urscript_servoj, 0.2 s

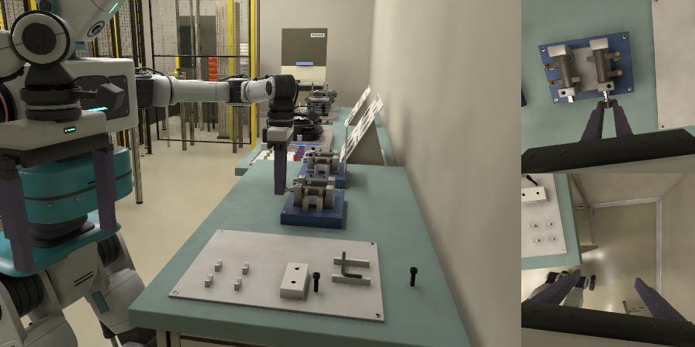R joints 109 66 -90 105 -78 105 -139, 421 -340 1029, 0 0 -100, 0 -100 0, 128. L joints 82 57 -76 103 87 -98 -120, 457 291 921, 0 0 -100, 24 -97 0, 20. Torso joints 336. Base. Camera 889 -729 1282, -41 87 -28, 90 43 0
servoj([1.8938, 1.1440, -1.5630, 1.8295, -1.3598, 1.8257, -2.4286]) # right
rq_move(0) # right
servoj([1.4267, 0.9913, -1.3239, 1.7997, 1.5220, -1.7093, -2.1029]) # left
rq_move(215) # left
set_torso([0.336])
set_base([0.000, 0.000, 0.0000])

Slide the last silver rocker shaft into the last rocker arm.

servoj([1.4292, 0.9699, -1.3236, 1.7496, 1.5101, -1.7079, -2.1350]) # left
rq_move(255) # left
set_base([0.000, 0.000, -0.0003])
